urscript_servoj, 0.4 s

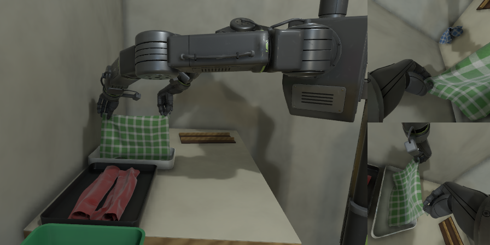R joints 107 -1 -116 92 65 -72 109, 529 85 181, 5 0 -100, 99 -13 5, 0, tips 14 37 103, 17 48 106, 3 44 104, -11 41 103, -23 42 92. L joints 88 35 -102 66 85 -28 -11, 716 180 156, 31 9 -95, -71 68 -17, 0, tips 13 -39 101, 17 -50 105, 3 -50 104, -11 -46 102, -24 -47 92. Torso joints 784. Base. Camera -30 826 373, 53 -82 -24, -84 -55 2
servoj([1.8644, -0.0115, -2.0192, 1.6080, 1.1326, -1.2540, 1.9014]) # right
rq_move(255) # right
set_thumb([0.014, 0.037, 0.103]) # right
set_index([0.017, 0.048, 0.106]) # right
set_middle([0.003, 0.044, 0.104]) # right
set_ring([-0.011, 0.041, 0.103]) # right
set_little([-0.023, 0.042, 0.092]) # right
servoj([1.5301, 0.6055, -1.7831, 1.1582, 1.4909, -0.4844, -0.1898]) # left
rq_move(255) # left
set_thumb([0.013, -0.039, 0.101]) # left
set_index([0.017, -0.050, 0.105]) # left
set_middle([0.003, -0.050, 0.104]) # left
set_ring([-0.011, -0.046, 0.102]) # left
set_little([-0.024, -0.047, 0.092]) # left
set_torso([0.784])
set_base([0.000, 0.000, 0.0000])

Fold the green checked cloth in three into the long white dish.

servoj([1.8579, -0.0009, -2.0552, 1.6081, 1.1178, -1.2192, 1.9109]) # right
set_thumb([0.015, 0.052, 0.096]) # right
set_index([0.017, 0.035, 0.101]) # right
set_middle([0.003, 0.042, 0.103]) # right
set_little([-0.023, 0.043, 0.092]) # right
servoj([1.5040, 0.5589, -1.7801, 1.1012, 1.4930, -0.4671, -0.1997]) # left
set_thumb([0.015, -0.050, 0.096]) # left
set_index([0.017, -0.039, 0.101]) # left
set_middle([0.004, -0.048, 0.103]) # left
set_ring([-0.011, -0.047, 0.102]) # left
